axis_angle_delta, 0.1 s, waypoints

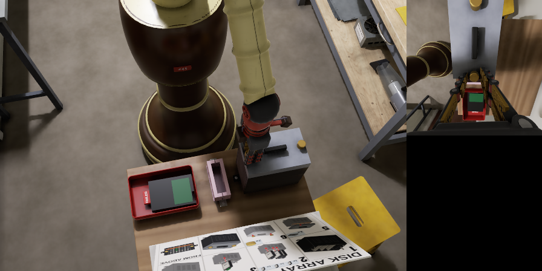R 565 157 217, 0 0 -100, 99 11 0, 33. Base. Camera 978 -26 1260, -42 5 -90, 15 99 -2

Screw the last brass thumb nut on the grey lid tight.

position: 0.0 0.0 0.0; rotation: 0.00 0.00 1.00 45.3
base: 0.0 -0.1 0.0
